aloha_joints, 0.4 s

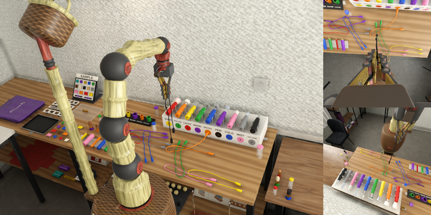R joints -5 -7 20 95 0 71 -1, 502 45 434, -1 0 -100, 11 -99 0, 3. Torso joints 246. Base. Camera -702 -671 1319, 70 44 -57, 46 -88 -11
[-0.091, -0.114, 0.348, 1.665, 0.003, 1.248, -0.023, 0.02, 0.246, 0.000, 0.000, 0.000]

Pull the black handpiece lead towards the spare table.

[-0.091, -0.113, 0.348, 1.665, 0.003, 1.248, -0.022, 0.00, 0.246, 0.000, 0.000, 0.000]
